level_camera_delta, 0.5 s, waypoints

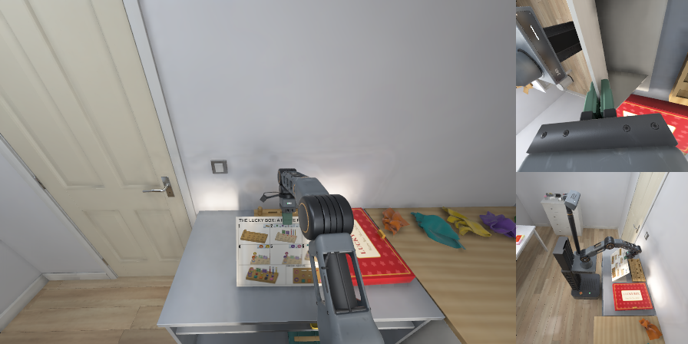R 123 560 504, 1 87 -50, -1 50 87, 3. Base. Camera 808, 0 53 85, 100 0 0

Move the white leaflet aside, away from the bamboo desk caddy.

R500488503500500500501 B500500500
